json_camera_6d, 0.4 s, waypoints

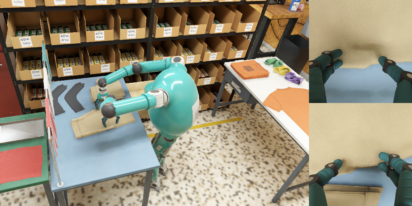R -413 26 2127, -10 76 65, -89 22 -39, 72, tips 0 -45 145, 12 44 147, -12 44 147. L -329 155 1992, -10 76 64, 90 -20 39, 72, tips 0 45 146, 12 -44 147, -12 -44 146. Base. Camera 2279, 10 -75 -65
{"right": {"position": [-0.413, 0.026, 2.127], "rotation": [0.438, 0.616, -0.655, -0.894, 0.220, -0.391], "gripper": 0.072, "thumb": [0.000, -0.045, 0.145], "index": [0.012, 0.044, 0.147], "middle": [-0.012, 0.044, 0.147]}, "left": {"position": [-0.329, 0.155, 1.992], "rotation": [-0.423, -0.617, 0.664, 0.900, -0.203, 0.385], "gripper": 0.072, "thumb": [0.000, 0.045, 0.146], "index": [0.012, -0.044, 0.147], "middle": [-0.012, -0.044, 0.146]}, "base": [0.000, 0.000, 0.000]}

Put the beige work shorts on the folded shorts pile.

{"right": {"position": [-0.411, 0.043, 2.131], "rotation": [0.438, 0.616, -0.654, -0.894, 0.220, -0.391], "gripper": 0.072, "thumb": [0.000, -0.045, 0.145], "index": [0.012, 0.044, 0.147], "middle": [-0.012, 0.044, 0.147]}, "left": {"position": [-0.331, 0.165, 2.003], "rotation": [-0.424, -0.616, 0.664, 0.900, -0.204, 0.385], "gripper": 0.072, "thumb": [0.000, 0.045, 0.146], "index": [0.012, -0.044, 0.147], "middle": [-0.012, -0.043, 0.147]}, "base": [0.000, 0.000, 0.000]}
